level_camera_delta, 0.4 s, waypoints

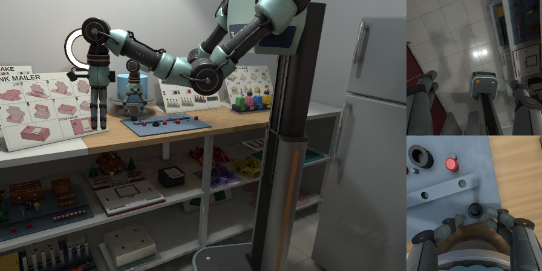R -338 405 1534, -1 100 -1, -94 -1 -33, 42, tips 0 -30 145, 12 29 147, -12 29 147. L -281 246 844, 0 100 0, -21 0 98, 126, tips 0 75 145, 12 -74 147, -12 -74 147. Base. Camera 466, 2 32 95, 100 -6 0

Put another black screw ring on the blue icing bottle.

R498535500501493501501t500500500i500501500m500500500 L500500499 B500500500
